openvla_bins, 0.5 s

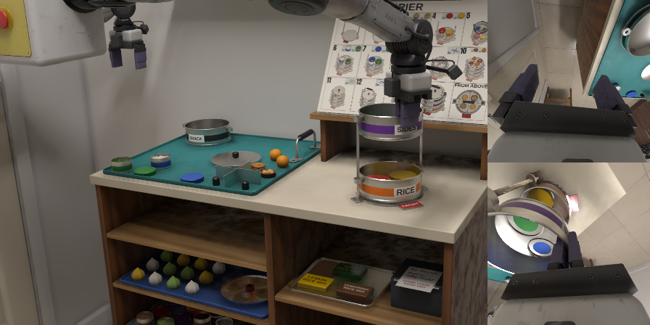R 342 -88 1388, 5 95 29, 33 26 -91, 5. L -354 -304 2044, 6 95 29, 80 13 -58, 94. Base. Camera 532, -5 -95 -29

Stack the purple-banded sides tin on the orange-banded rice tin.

129 155 136 128 128 128 1 128 128 128 128 128 128 255 128 128 128
